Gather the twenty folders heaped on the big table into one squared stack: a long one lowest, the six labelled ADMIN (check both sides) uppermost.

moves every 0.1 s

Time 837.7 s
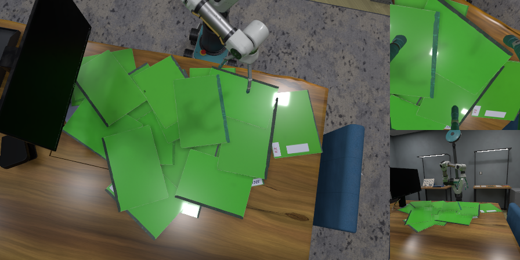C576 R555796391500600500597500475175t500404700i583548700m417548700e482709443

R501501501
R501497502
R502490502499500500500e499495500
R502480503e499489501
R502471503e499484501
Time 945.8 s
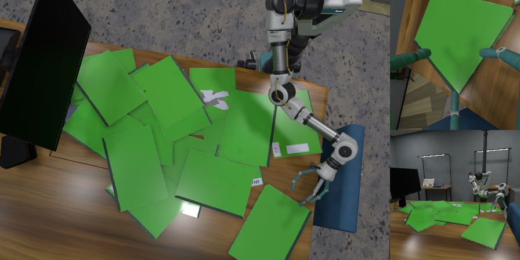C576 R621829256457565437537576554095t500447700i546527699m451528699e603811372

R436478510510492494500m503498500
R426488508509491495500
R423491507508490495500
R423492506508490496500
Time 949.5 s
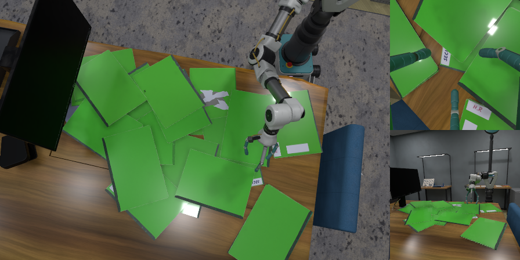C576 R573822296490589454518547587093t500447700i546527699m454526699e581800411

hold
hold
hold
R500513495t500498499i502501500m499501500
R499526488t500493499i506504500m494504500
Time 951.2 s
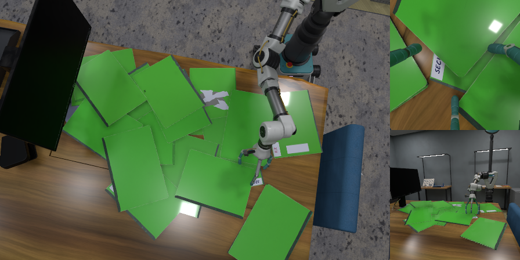C576 R572846287490588454517547587125t500430699i560534699m441534699e586803410

R504502515
R506501525
R507500533500499500500i500502500e487522523
R509500538
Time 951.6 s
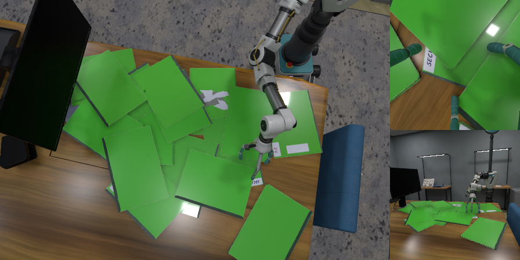C576 R574847295490588454516547587125t500430699i560533700m440534699e583808415

R509500541i500503499
R510500542m499502500
R509499542
R509499542i500503500m500501500
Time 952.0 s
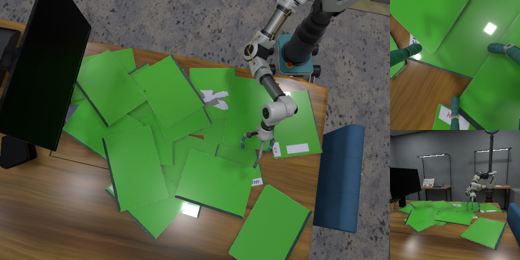C576 R576846308490588454516547587126t500430699i560534699m440535699e578816426

R509498542e489516528
R509498542500500499500
R508499542500500498500
R508499542
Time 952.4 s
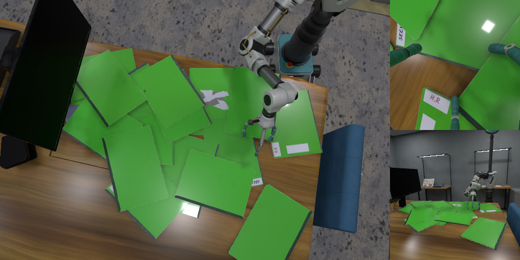C576 R579846322491588453517548586126t500430699i560536699m440535699e573822436

R509500541
R509500538e493510526
R508499534e493508522
R506493524e488498513
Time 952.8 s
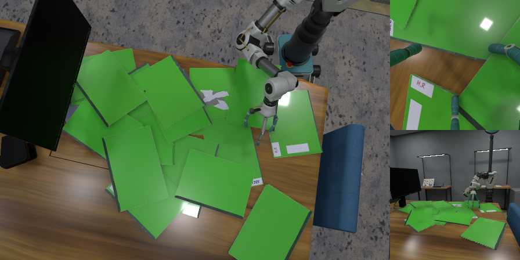C576 R581845335491588453517548586126t500430699i560536699m440535699e570826446

R506485515500500500500i500500501e483489505
R516479513496500501500i500499500e486491506
R531479516490500502500e496502512
R549488522484500504500e507518525
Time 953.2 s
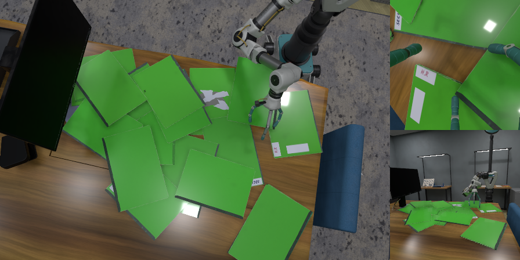C576 R587839339490585448516553583126t500430699i560535700m440535699e566825449

R563498526478500505500e517529535
R572505528475500505500e529538542
R575507530474500505500e538541546
R574507529474500505500e541537546
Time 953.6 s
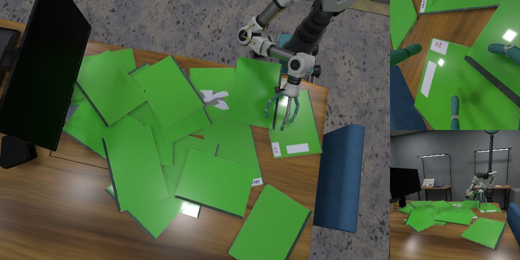C576 R610839347485566427513575565126t500430699i560535699m440535699e575836462

R569507527476500505500e538530544
R558506522480500504500e531522535
R544504517484500503500e522514527
R526502510e512507516
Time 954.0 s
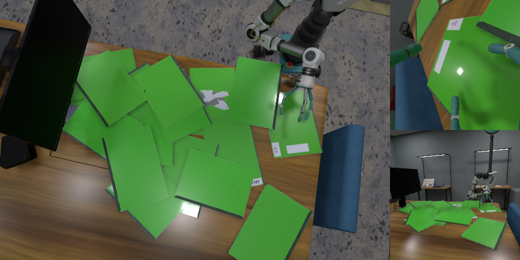C576 R629840353482548414509588547126t500430699i560535699m440535699e587845475

Re504503508
R504501502
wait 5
R501501500
hold
hold
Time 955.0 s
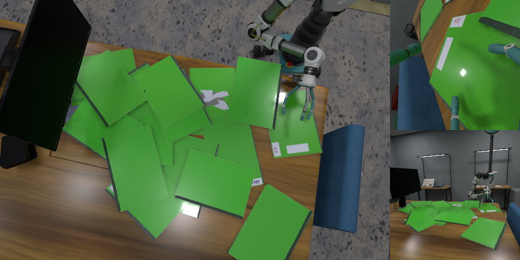C576 R630840353483546413509589545126t500430699i560535699m440535699e589846477

R501500500
hold
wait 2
B498499500
B492497500
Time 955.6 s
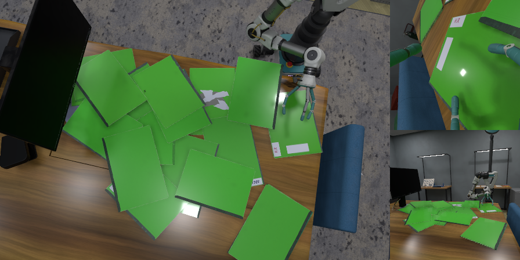C576 R630840354482546413509589545126t500430699i560535699m440535699e589846477

B482492500
B473488500
B464484500
R499501501 B457480500
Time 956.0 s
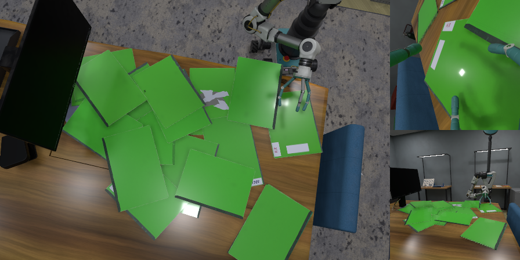C576 R625840367482546413509589545126t500430699i560535699m440535699e584846488

B451477500
B446476500
B442475500
B440474500
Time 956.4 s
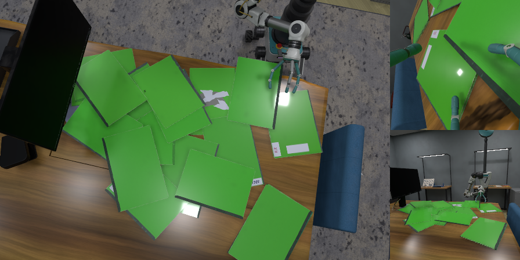C576 R614840392483546413509589545126t500430699i560535699m440535699e573846512

B439473500
B439473499
B441474499
B445475500
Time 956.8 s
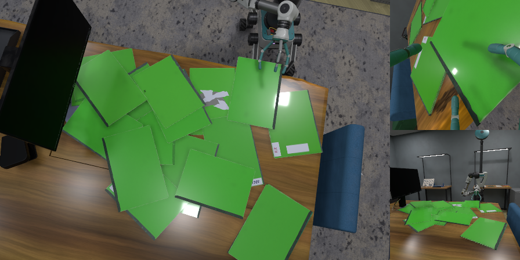C576 R602840418482546413509589545126t500430699i560535699m440535699e562846539

B450477500
B456480500
B463484500
B471487500
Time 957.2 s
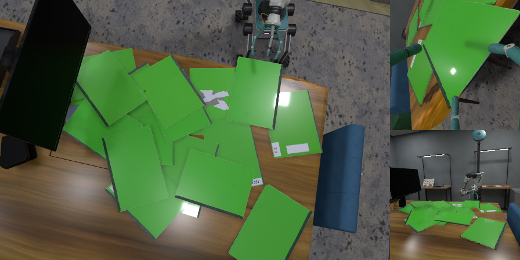C576 R594840437483546413509589545126t500430699i560535699m440535699e554846559

B480491500
B489495500
hold
hold
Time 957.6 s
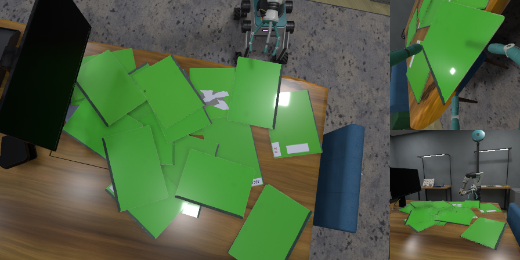C576 R592840441482546413509589545126t500430699i560535699m440535699e551846564

hold
hold
hold
hold
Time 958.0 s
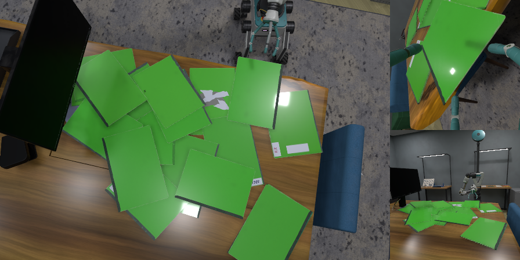C576 R593840441482546413509589545126t500430699i560535699m440535699e551846564

hold
hold
R501512501496500501500t500505500i496497500m505497500
R502524502492500502500t500511500i491494500m509494500
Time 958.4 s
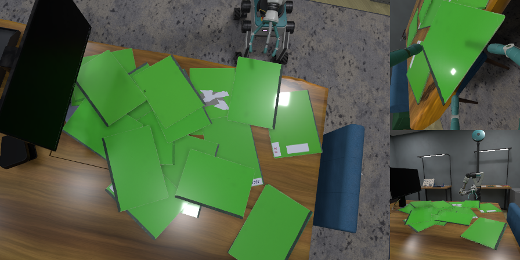C576 R592841441482544412509590543121t500433699i558534699m443533699e551846565

R503535503488500503500t500512500i490494500m511494500
R503537501487500503500t500512500i489494500m511494500
R502531495489500502500t500512500i489494500m511494500
R500521487493499501500t500512500i489494500m510494500
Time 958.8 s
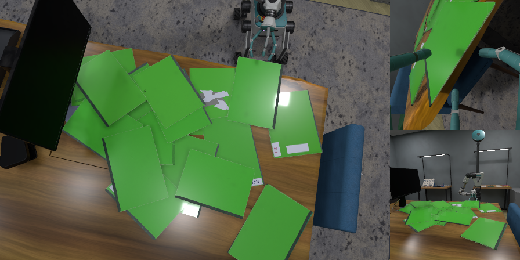C576 R593852440481531407506595531088t500450699i544525699m457525699e550846574

R498511482496499500500t500512500i490494500m510494500
R497504479t500503500i496498500m504497500
R496501478499500500500t500514498i482490497m518489497
R496500479t500504500i497498500m503498500
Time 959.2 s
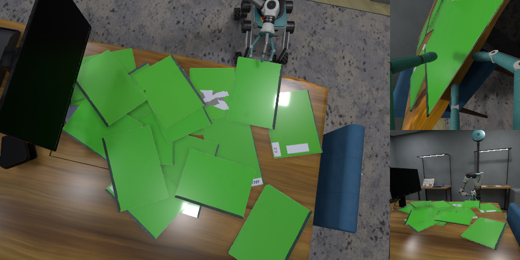C576 R592853433481529406506596528058t500463699i530518698m470517698e550846570

R497497482t500510499i489494499m510494499
R498494487t500496501i506503502m494504502
R499491492
R500490497
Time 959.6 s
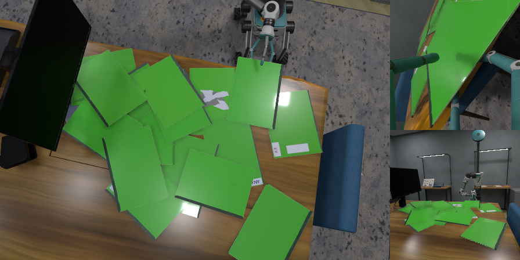C576 R591851428481529406506596528063t500462699i533519700m467519700e550846566

R500493500i502501500m498501500
hold
hold
hold
Rt500512500
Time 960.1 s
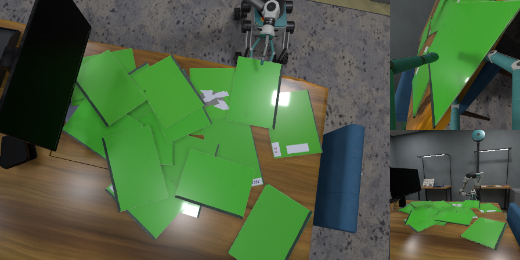C576 R591850428481529406506596528065t500461699i534519700m466520700e550846565

Rt500512501
Rt500522495
Rt500521494
Rt500521494
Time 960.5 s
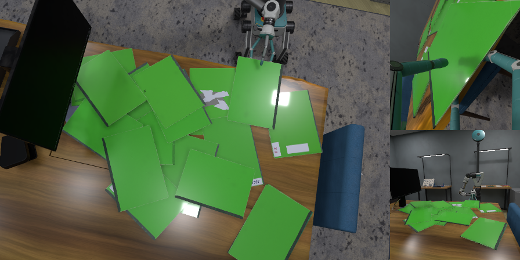C576 R591850428481529406506596528050t500484696i534519700m466520700e550846565

Rt500517495
Rt500516495
Rt500515495
Rt500514496
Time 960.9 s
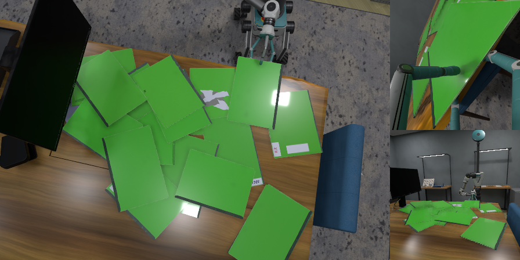C576 R591850428481529406506596528043t500506689i534519700m466520700e550846565

Rt500513495
Rt500514494
Rt500515492
Rt500516491
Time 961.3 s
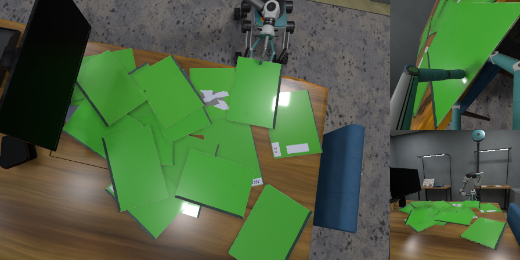C576 R591850428481529406506596528052t500515687i534523700m466523700e550846565

Rt500517489
Rt500518488
R501499501t500518488
R501492501
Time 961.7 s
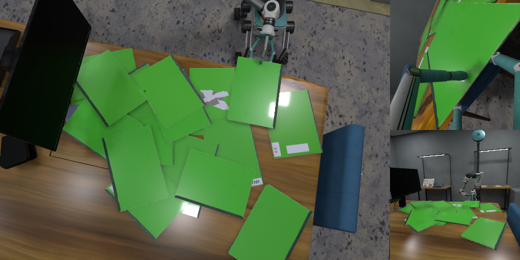C576 R591849428481529406506596528056t500518685i534526700m466526700e550846565

R501481500
R500467498497500502500
R499454494494498505500
R496448479490494512500
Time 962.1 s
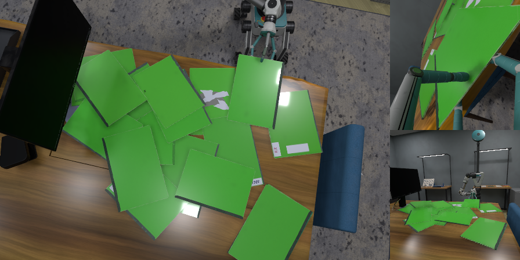C576 R590840427481526405504597526061t500521684i534529700m466529700e549845562

R492445464487490519500
R488444452485488525500
R487445447484487528500
R487448449484488531500
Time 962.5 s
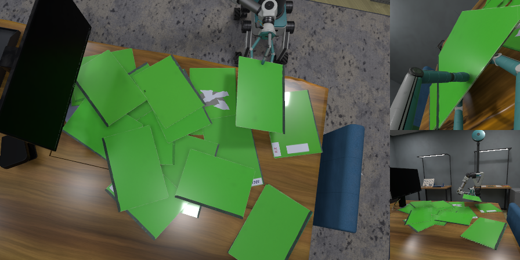C576 R588820412489507401477597510062t500522684i534530700m466530700e539837550

R488452451485490532500
R490457456486493534500
R491460460486495535500
R491464464487497536500
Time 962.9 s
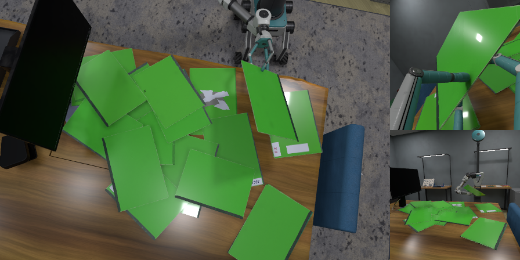C576 R584804396499488401442581491062t500522683i534530700m466530700e531827538

R492467466487499537500
R493469468487501537500
R493470469487503537500
R493470470487504537500
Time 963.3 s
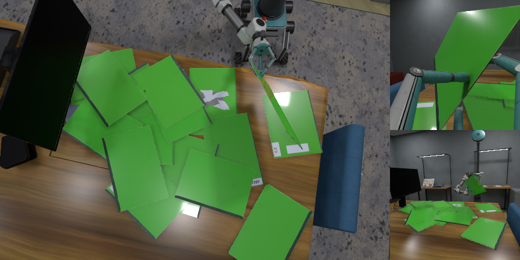C576 R582792385506475403414547482062t500522683i534529700m465530700e528819529

R494471471487505536500
R494474474487506533500
R495478478489506527500
R498486486492504518500
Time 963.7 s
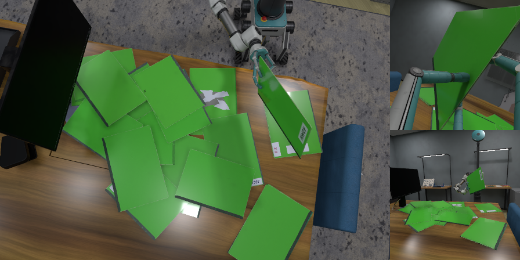C576 R580783376512465407402508484062t500522683i534529700m465529700e528811521

hold
R501497499
hold
hold
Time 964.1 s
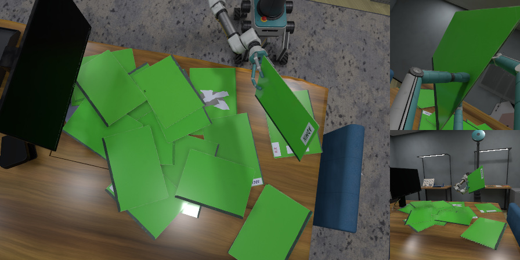C576 R580781374513462408401500486062t500522683i534529700m465529700e528809519

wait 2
R501499502
R502499503
hold
R502499502
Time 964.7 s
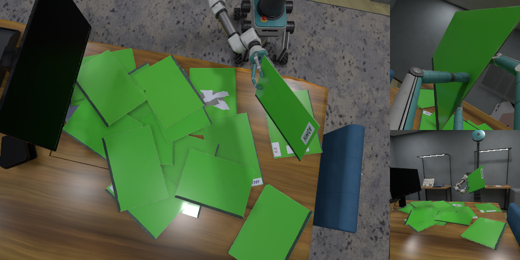C576 R580780374513463408401500486062t500522683i534529700m465529700e527810519

hold
hold
R502505506503498491500
R503511512507495481500
R504517517510493471500
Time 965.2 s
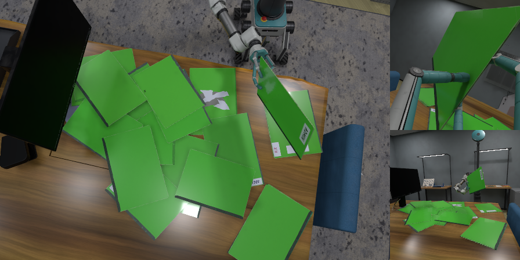C576 R580783376512466407402513483062t500522683i534529700m465529700e528811521

R504518520510493466500
R504520520511494464500
R504521520510495463500
R504521520510496463500
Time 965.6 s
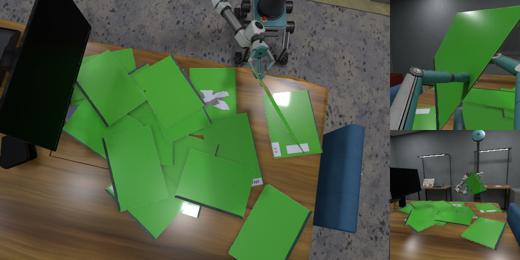C576 R581790382506475403418554481062t500522683i534529700m465529700e529819527

R504521520510497463500
R505521520509498462500
R505521520509499462500
R505522521508500462500
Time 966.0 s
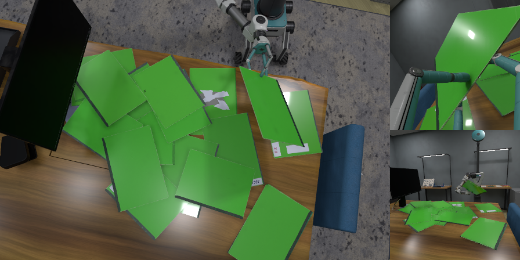C576 R581798388500486401450586487062t500522683i534530700m465530700e533826533

R504523522508502462500
R505528526509504463500
R506533530511507466500
R507541536514510473500
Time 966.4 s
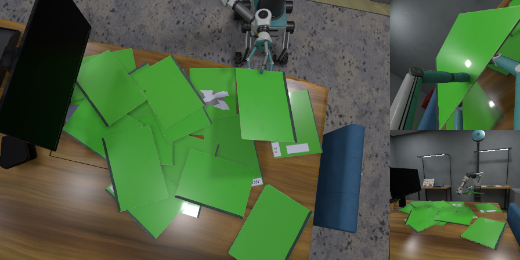C576 R582809397492499400490599500062t500522683i534530700m465530700e539834540

R508545540516512482500
R508542537516511490500
R506534530513509495500
R504521518508506498500
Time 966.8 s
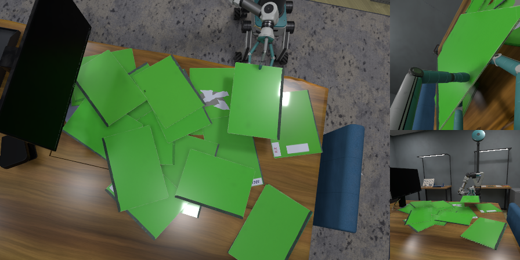C576 R583823408482518403504598518063t500522683i534530700m465530700e545840546

R503510509504503499500
hold
hold
hold
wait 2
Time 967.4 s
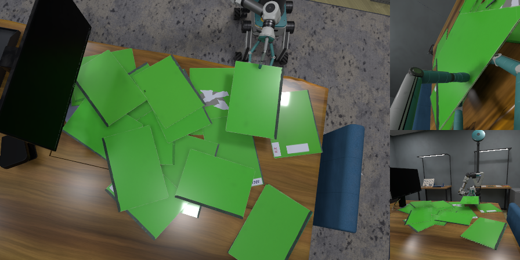C576 R583825410480521404504598521063t500522683i534530700m465530700e547841547

R500500500
hold
hold
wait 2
B493494500
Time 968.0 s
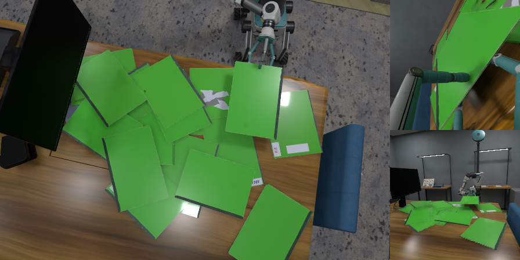C576 R583825409480521404504598521063t500522683i534530700m465530700e547840547

B482484500
B472473500
B465466500
B461464500
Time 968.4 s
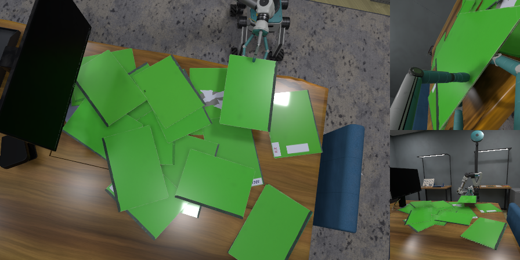C576 R574825421480521404504598521063t500522683i534530700m465530700e536840558

B463466500
B470473500
B480483500
R506500499 B491494500
